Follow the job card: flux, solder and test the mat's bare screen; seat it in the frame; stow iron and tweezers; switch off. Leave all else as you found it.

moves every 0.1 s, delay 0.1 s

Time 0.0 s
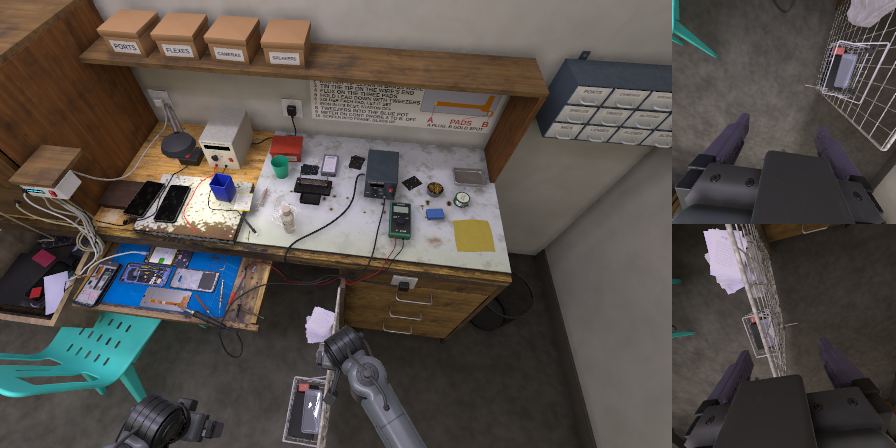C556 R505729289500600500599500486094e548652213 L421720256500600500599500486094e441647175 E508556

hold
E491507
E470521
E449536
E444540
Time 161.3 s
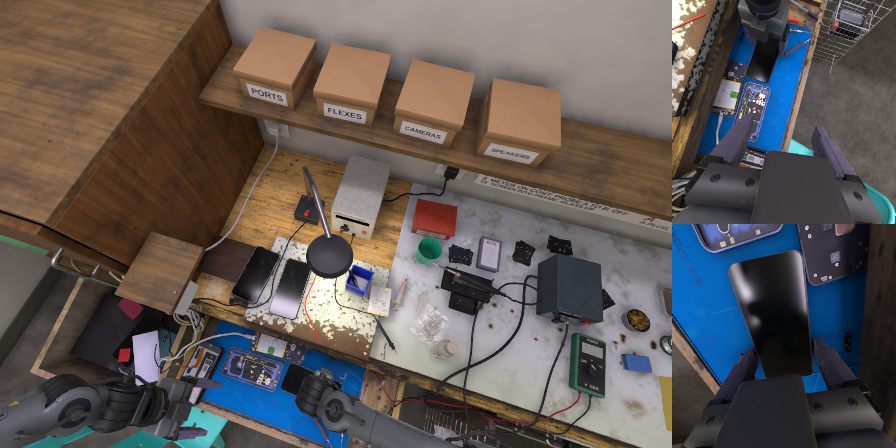C566 R493758238503600499536500593082e563654212 L432713232549587489479500402084e364590214 E494566

hold
hold
R496495501501500502496
R490492504502500505500
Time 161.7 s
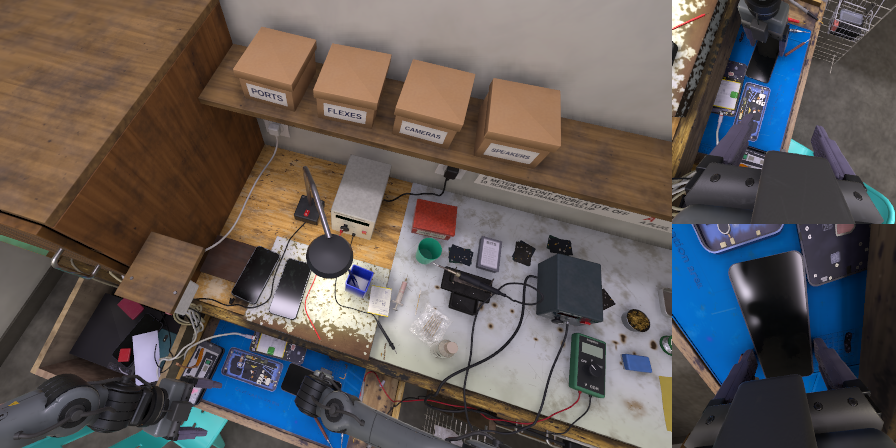C566 R493757238502600499536500593082e564654212 L432713233549587489479500402084e364590214 E494566

R483494506503501509500
R477497509504501512500
R476499509505500512500
R479500508504500510496
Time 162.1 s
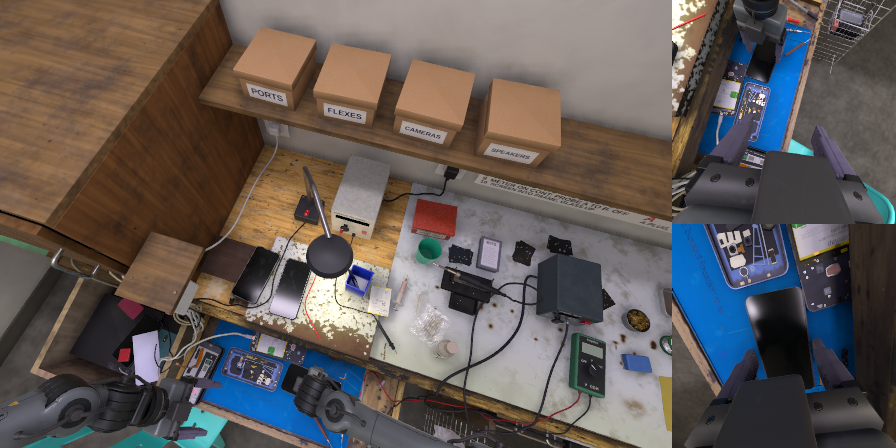C566 R484756242487599505536500593078e564654212 L432713233549587489479500402084e364590214 E494566

R487501505503500507500
R496503502501500503496
R501506500
R500505500500500500496
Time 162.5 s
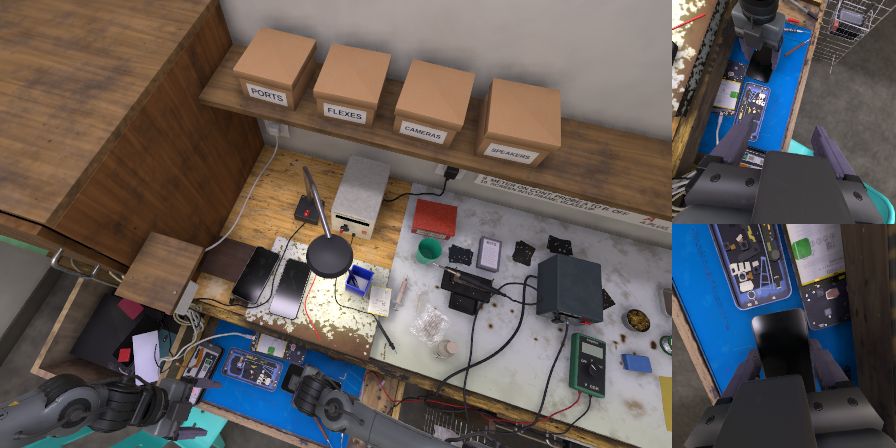C566 R481757243481598507537500593070e562654212 L433713232549587489479500402084e364590214 E494566

R499503500
R500503500500500500496
hold
R501503500500500500496
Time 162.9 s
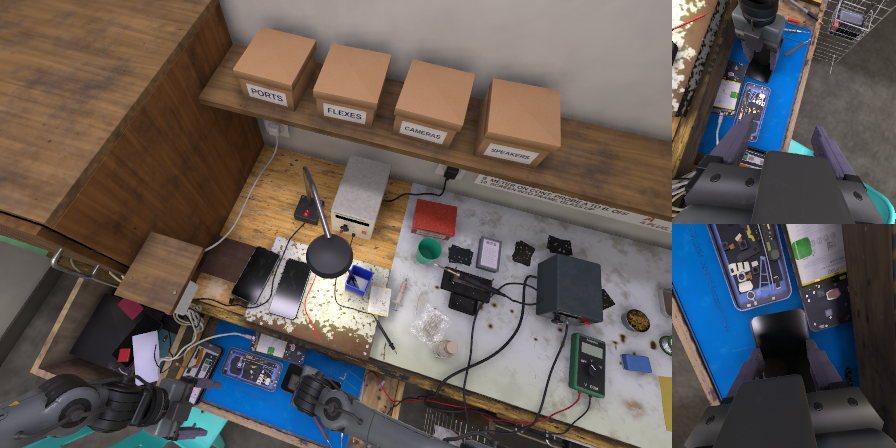C566 R480757243481598508537500593061e562654212 L433713232549587489479500402084e364590215 E494566

hold
R501503499500500500496
R501501499
R501492499
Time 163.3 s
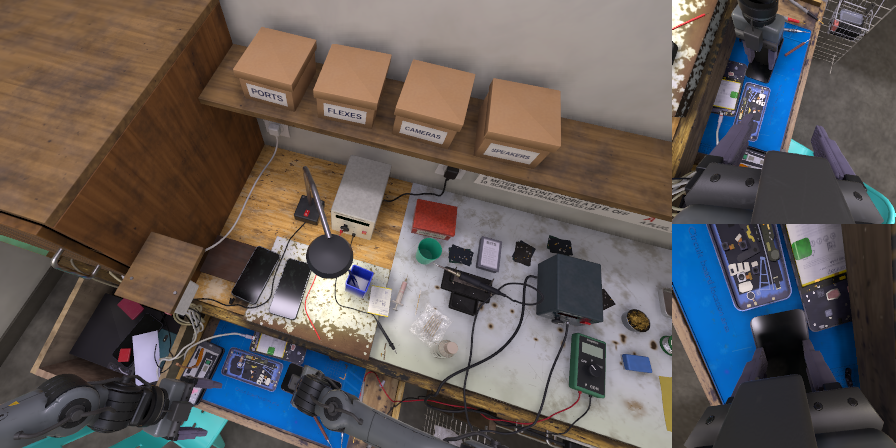C566 R480757243481598508537500593053e562654212 L432713233549587489479500402084e364590215 E494566

R503480498500500499527
R510469496499500496500
R519463493497500493500
R528457490496500491500
